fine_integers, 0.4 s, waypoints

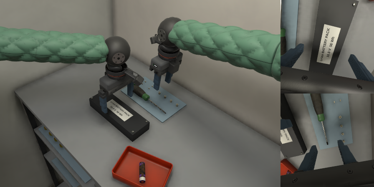R 908 -237 131, 4 5 -100, 78 -62 0, 50. L 833 -87 85, 0 0 -100, -80 60 0, 110. Base. Camera 208 -237 698, 74 8 -67, 14 -99 4
90818,-23676,13124,-28011,-13543,-896,5024,83272,-8697,8539,14118,-28053,34,11000,0,0,0

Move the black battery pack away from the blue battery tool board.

90838,-23676,13096,-28009,-13542,-893,5024,83212,-8685,3651,14113,-28049,33,11000,5,4,2
